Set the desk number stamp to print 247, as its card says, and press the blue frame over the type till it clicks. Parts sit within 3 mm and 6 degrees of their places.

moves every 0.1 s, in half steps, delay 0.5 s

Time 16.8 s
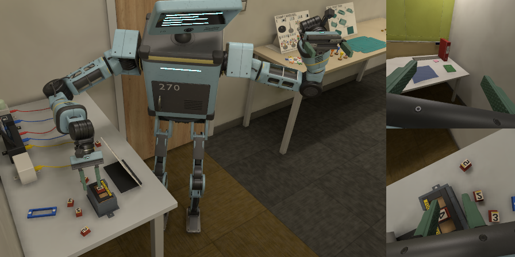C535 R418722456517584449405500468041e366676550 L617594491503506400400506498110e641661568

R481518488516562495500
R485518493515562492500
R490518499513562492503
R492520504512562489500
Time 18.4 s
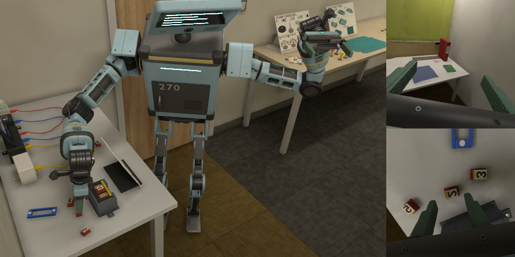C535 R407737450484599493463500593047e392684527 L617594491503506400400506498110e641661568

R492530498
R494526498
R496520499
R500512500
hold
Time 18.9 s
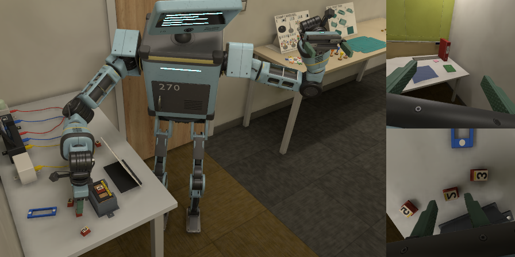C535 R406740450484599494462500593047e392685527 L617594491503506400400506498110e641661568

hold
hold
R498500499498500499494
R498502499499498497460
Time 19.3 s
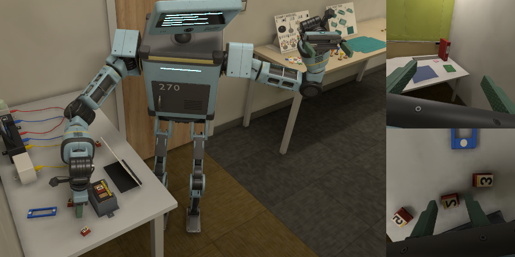C535 R405746450483598494461499592047e394687527 L617594491503506400400506498110e641661568

R500502500501498498460
R500500500500500500500
hold
hold
hold
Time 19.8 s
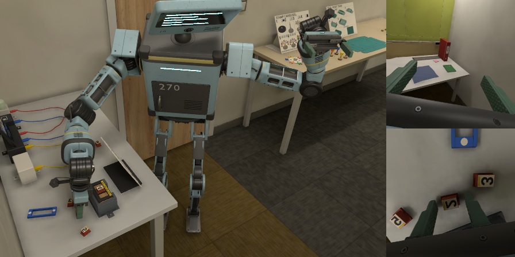C535 R405746450484598493461500592034e393687528 L617594491503506400400506498110e641661568

R500486500
R502468501500496500500
R504446501500480500500
R506436506500460500500
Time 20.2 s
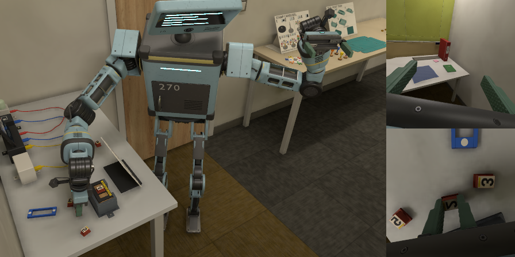C535 R405746450484598493461500592023e393687528 L617594491503506400400506498110e641661568

R509438511500446500500
R512450516500440500500
R515462519500440500500
R517468520500440500500
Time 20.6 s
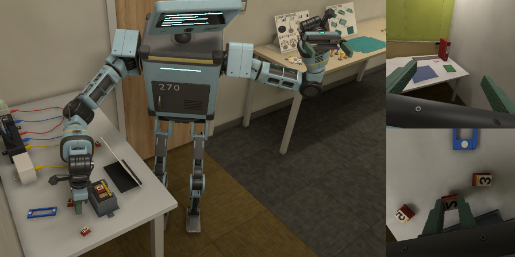C535 R405742450484598492458500591023e392686528 L617594491503506400400506498110e641661568

R517472520502438501500
R517476520500438500500
R519480521500438500500
R520484523500438500500
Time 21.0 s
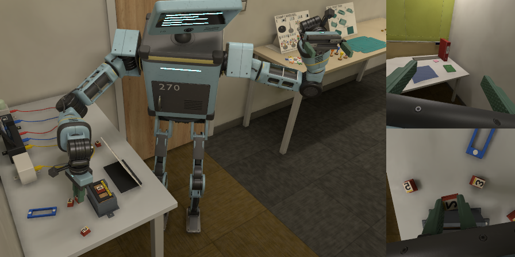C535 R408728453489598486422500562023e384681531 L617594491503506400400506498110e641661568

R521484528501438498500
R522488530501440498500
R527492534500438500500
R528498538500438500500
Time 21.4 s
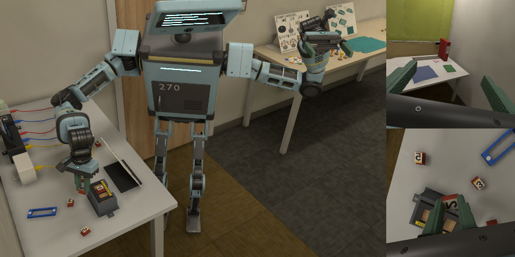C535 R412723458496598483402500520023e378678535 L617594491503506400400506498110e641661568

R523508533500446500500
R515516524500458500500
R510518514500474500500
R503516503500488500500
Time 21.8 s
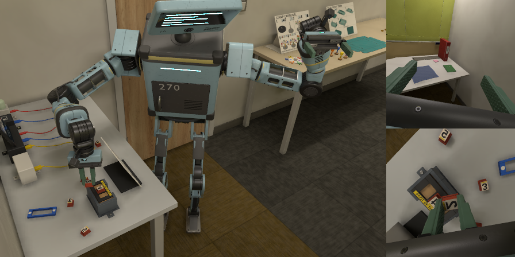C535 R417720464505598483403500474023e374677538 L617594491503506400400506498110e641661568

R500510500500494500500
hold
hold
R500512500
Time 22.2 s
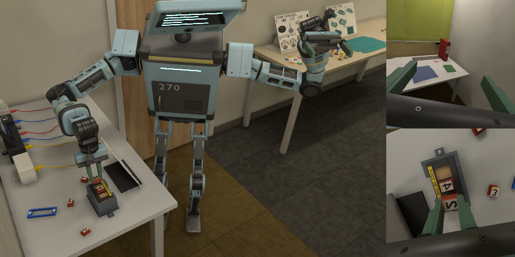C535 R421723470510598485417500445023e372677541 L617594491503506400400506498110e641661568

R497524501
R499526502
R500518500
R500514500
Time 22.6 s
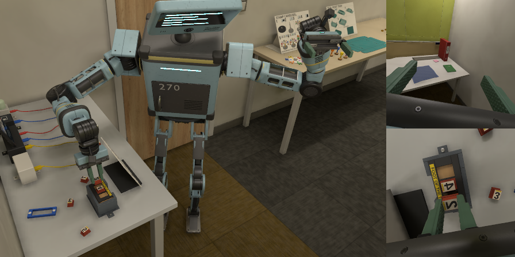C535 R421724470510598486418500442023e372677541 L617594491503506400400506498110e641661568

R500510500
R500510500
R500508500
R500506500
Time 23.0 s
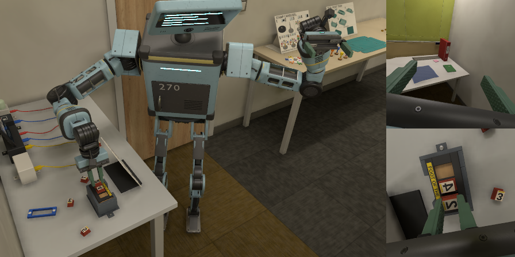C535 R421729470510598486418500442023e373679542 L617594491503506400400506498110e641661568

R500504500
hold
hold
R500500500
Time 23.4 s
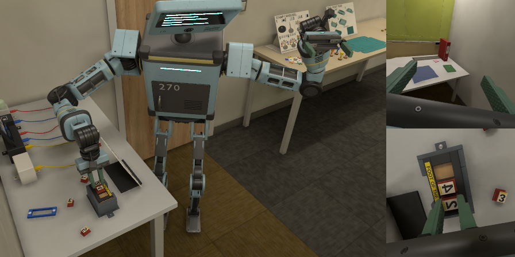C535 R421731470510598486418500442023e373680542 L617594491503506400400506498110e641661568

hold
hold
hold
R500500500500500500513
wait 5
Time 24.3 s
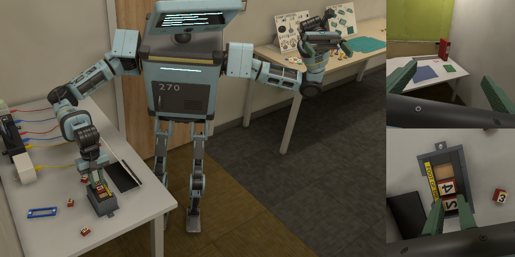C535 R421731470510598486418500442027e373680542 L617594491503506400400506498110e641661568

R500488500
R496474499500502500500
R482458490500510500500
R467454485500522500506
R451474503500540500500
R440502531500552500504
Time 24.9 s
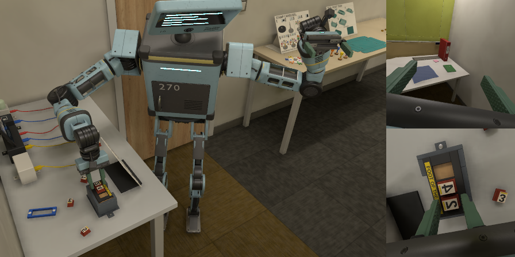C535 R421730470510598486418500442036e373680542 L617594491503506400400506498110e641661568

R439520552500558500500
R449526559500558500500
R459534569502558501500
R468538574502554501500
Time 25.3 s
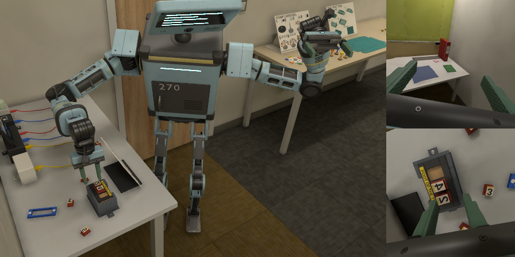C535 R416722468508598484412500453042e372677542 L617594491503506400400506498110e641661568

R482538570500546500500
R493538561500534500500
R499536535501520498500
R501530511
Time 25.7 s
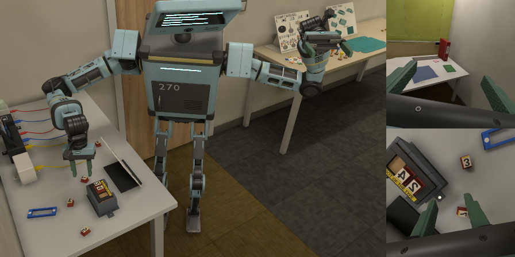C535 R402728482500598483400500500046e362675557 L617594491503506400400506498110e641661568

R500516500
hold
R500500500
hold
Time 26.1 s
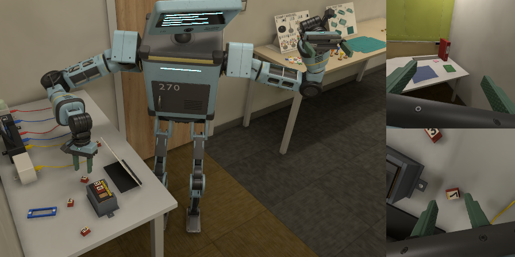C535 R400736494496598483403500526046e358674566 L617594491503506400400506498110e641661568

R501502498
R499510497
R497520497
R497530497501498503500
R497532495
R497526495500500500500
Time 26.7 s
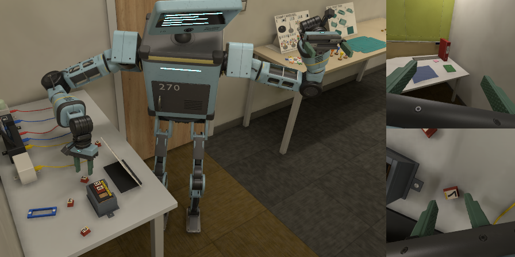C535 R400738494496598483403500526046e358675566 L617594491503506400400506498110e641661568

R499518497
R501510498
hold
hold
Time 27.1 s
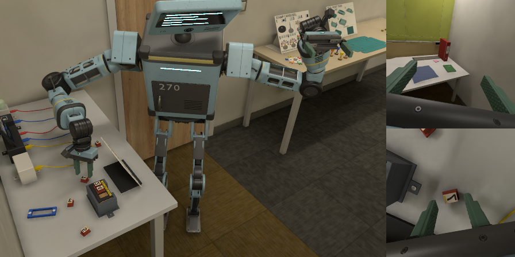C535 R400743493495599484403499525046e360678565 L617594491503506400400506498110e641661568

hold
R498500499500498500495
R498502499500498500460
R500502500500500500460
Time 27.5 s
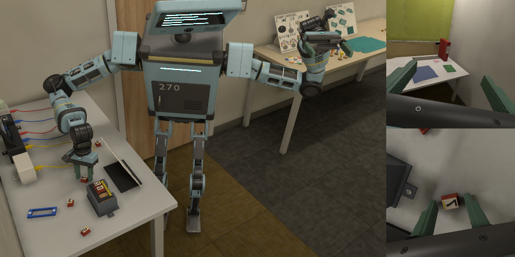C535 R399746493495599483403500525046e360679565 L617594491503506400400506498110e641661568

R502500501500500500470
hold
R500500500
hold
hold
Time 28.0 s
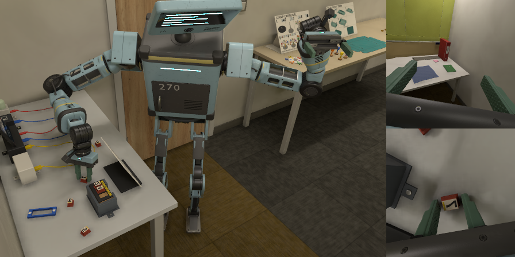C535 R399746492496599483403500525024e360679565 L617594491503506400400506498110e641661568

R497484501
R496462499500496500500
R491434489500480500500
R493416475500462500500
R515420454500448500500
R540434433500438500500e522496438
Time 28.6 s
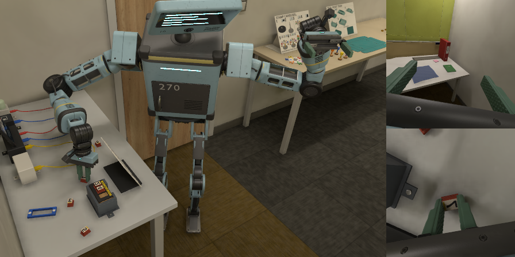C535 R399746493496599483403500524023e360679565 L617594491503506400400506498110e641661568

R564452420500436500500e540508416
R576462415500440500500
R583480418500450500500
R584490422498460499500
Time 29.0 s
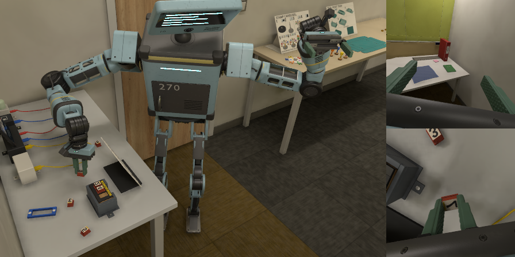C535 R398731489499598483400500505023e359674562 L617594491503506400400506498110e641661568

R572506441498472499500
R555512461498482499500
R534516479
R516516490500496500500
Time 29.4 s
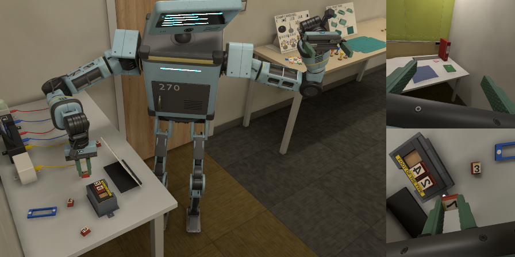C535 R410722474506599484406500465023e367675548 L617594491503506400400506497110e641661568

R506510496
R503504499
hold
R499500502
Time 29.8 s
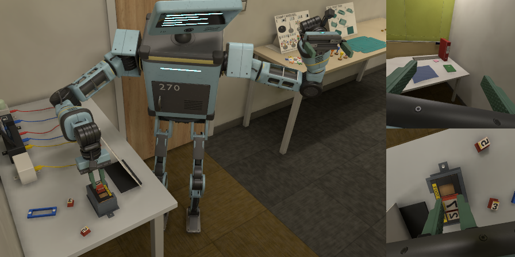C535 R427723460510598486418500443023e381678532 L617594491503506400400506497110e641661568

R499502502
R498512499
R498522499
R500522500
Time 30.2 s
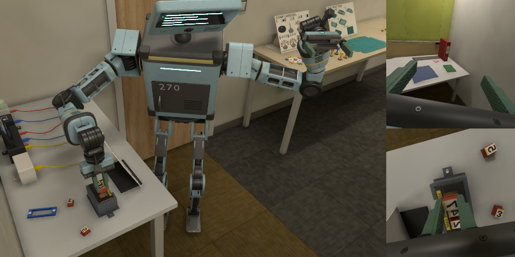C535 R428725459510599486418500443023e382678532 L617594491503506400400506498110e641661568

R500518500
R501514498
R500512500
R500510500
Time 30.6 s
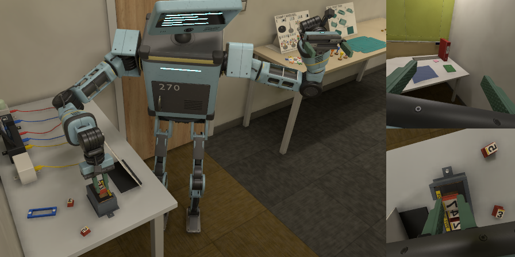C535 R428727459510599486418500443023e382679532 L617594491503506400400506498110e641661568

R500508500
R500504500
hold
hold
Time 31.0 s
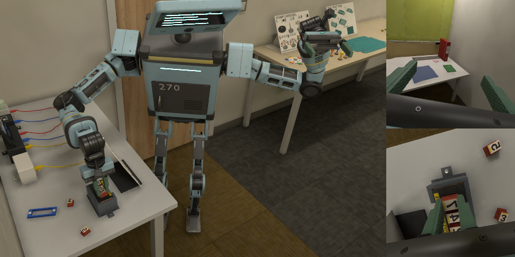C535 R428730459510599486418500443023e382681532 L617594491503506400400506498110e641661568

R500502500500500500513
hold
hold
hold
hold
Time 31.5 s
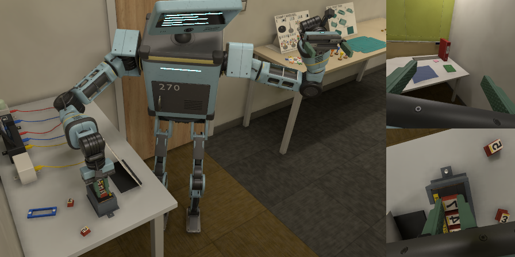C535 R428731459510598486418500443023e382681533 L617594491503506400400506498110e641661568

hold
R500484500
R497466501498502499500
R484452497497516497500
R471452493493534496507
R452468487489550494500
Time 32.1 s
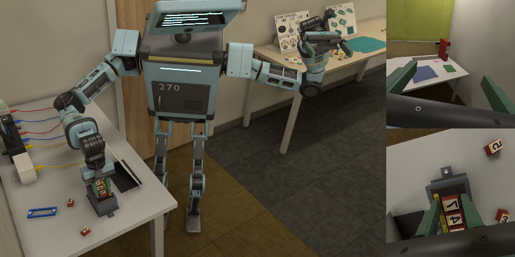C535 R428731459510598486418500443036e382681533 L617594491503506400400506498110e641661568

R436492484485560495510
R435506481484562497500
R438510482484564497508
R440512483484564499500
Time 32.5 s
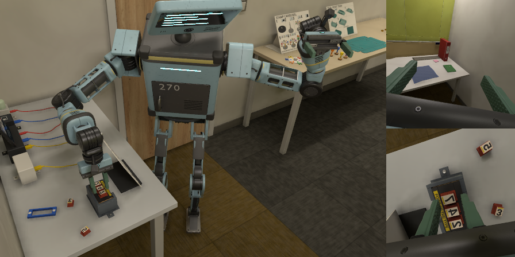C535 R425722458510598482412500453041e379678534 L617594491503506400400506498110e641661568

R444514486482564503509
R444514486484564505500
R445516489486562506500
R444518490485564508500
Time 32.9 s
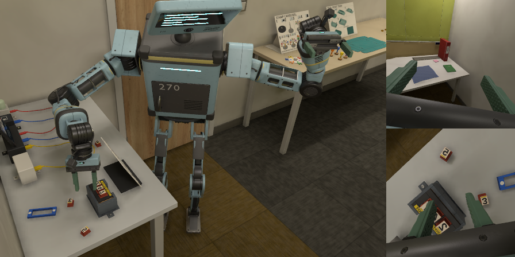C535 R411722455501595468400500498059e374679540 L617594491503506400400506498110e641661568

R446520491486564510500
R446524491487564513500
R446526493489564513503
R444532497491564514500e532498466
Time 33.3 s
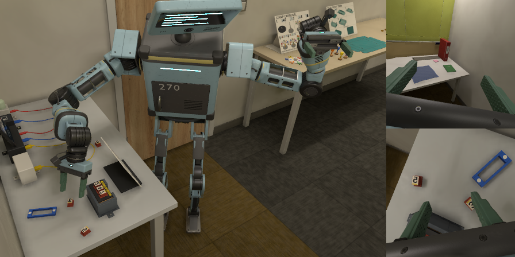C535 R399725452481590461410500544068e374682542 L617594491503506400400506498110e641661568

R446536497493562515500e531480457
R451540497496552513500e535480457
R459546497496540511500e535488463
R465540497498524508500e525490474
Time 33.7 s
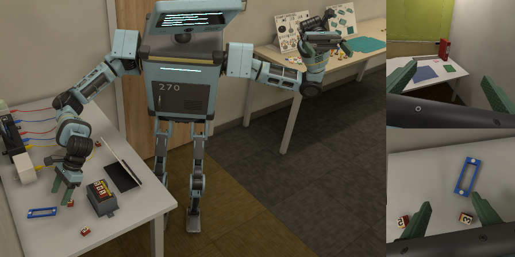C535 R387730450455583468442500581071e380686538 L617594491503506400400506498110e641661568

R472532495499508502500e510492489
R480522496e502492494
R488516498e501494498
hold
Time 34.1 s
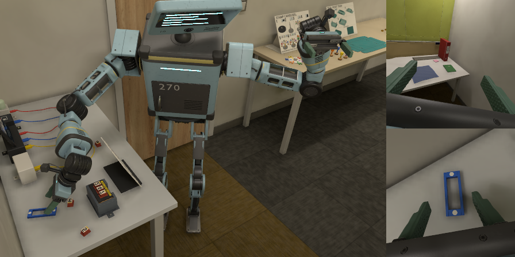C535 R377738449439578484474499597071e385683531 L617594491503506400400506498110e641661568

hold
hold
hold
R496504501500500500484
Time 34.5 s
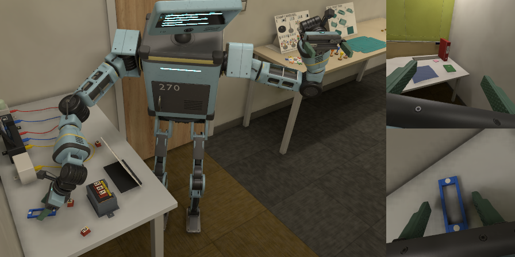C535 R371745448437576488481500598071e389681527 L617594491503506400400506498110e641661568

R494508500
R496508501
R498506499
hold
hold
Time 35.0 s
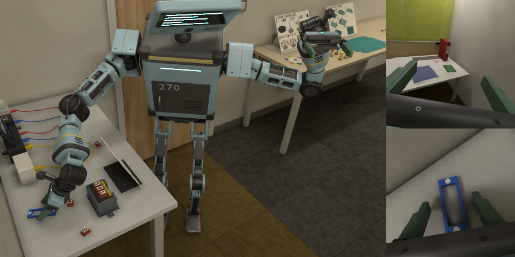C535 R371745448437576488481500598071e389681527 L617594491503506400400506498110e641661568

R499500502500500500460
R499500502500500500460
R498500499500500500460
R500500500500500500462
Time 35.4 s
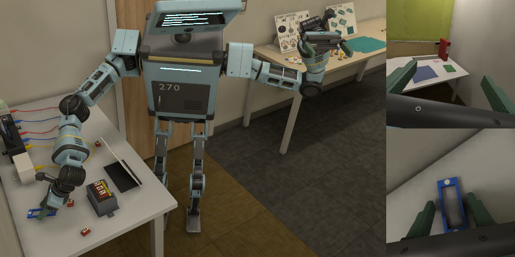C535 R370746448437576488481500598055e389681527 L617594491503506400400506498110e641661568

hold
R500500500
hold
hold
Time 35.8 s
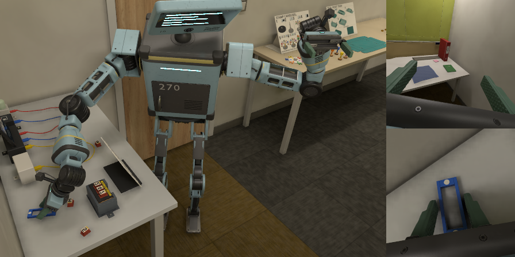C535 R370746449437576488481500598038e389681527 L617594491503506400400506498110e641661568

R498484499
R497468497500496500500
R494458492498478499500
R497458489500458500500
R511458493500444500500
R530462499500436500500
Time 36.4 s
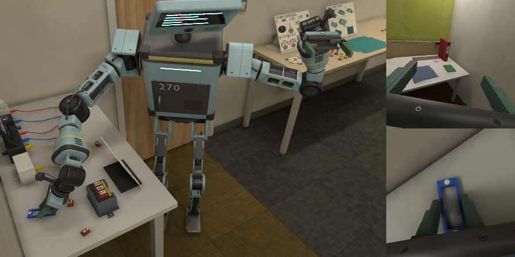C535 R370746448437576488481500598036e389681527 L617594491503506400400506498110e641661568

R541468505500436500500
R544470506500436500500
R549472505501436498500
R552476508501436498500
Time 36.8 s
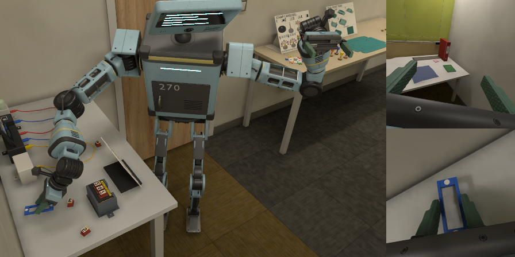C535 R370737447441576474460500592036e378676534 L617594491503506400400506498110e641661568

R557476512498434499500e466472540
R558478515498434499500e472470535
R562478516500436500500
R566480517500436500500
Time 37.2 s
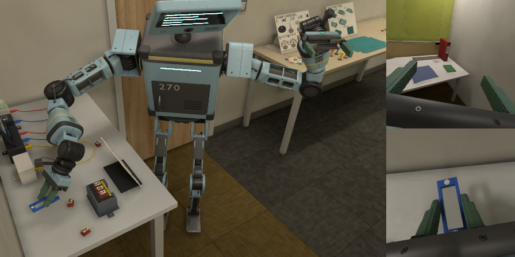C535 R378730448459576450422500563036e367671545 L617594491503506400400506498110e641661568

R572482523500436500500
R579482528501436498500
R588486533501440498500
R593490536500444500500
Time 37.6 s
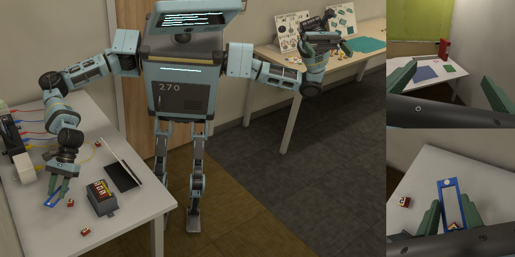C535 R389726450484576437403500524036e362667551 L617594491503506400400506498110e641661568

R580502532499458502500e504496489
R562510524500470500500
R539514515500482500500
R520514509500490500500
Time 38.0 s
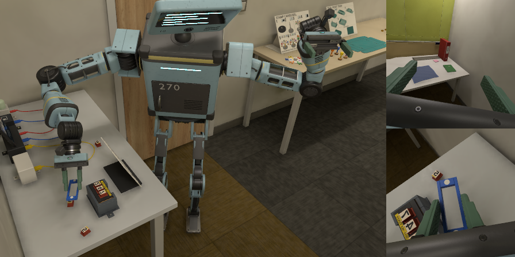C535 R405722455515577438403500476036e359663555 L617594491503506400400506498110e641661568

R507510504
R499504502
hold
hold
